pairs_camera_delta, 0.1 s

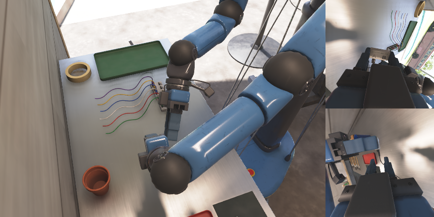R 21 73 724, -15 99 3, -19 -6 98, 26. L -27 107 708, -18 -5 98, -19 -98 -9, 54. Camera 729, 0 -65 -76

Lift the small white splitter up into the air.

R: position x=-1 y=+7 z=+1 rotation rx=+0.0 ry=+0.3 rz=+0.4 | L: position x=+0 y=+0 z=+0 grip=-10
